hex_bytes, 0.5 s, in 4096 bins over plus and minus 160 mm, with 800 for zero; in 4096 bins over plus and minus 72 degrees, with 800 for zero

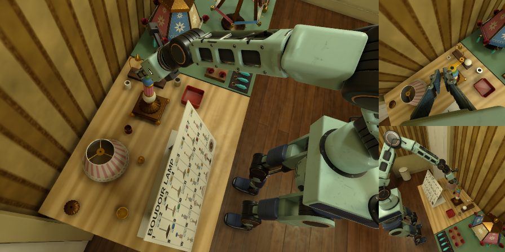R -79 631 473, -44 82 36, 65 1 76, 10. Base. Camera 929, 10 90 42, 99 -11 0

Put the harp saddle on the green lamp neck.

7AF815859800800800F08800800800
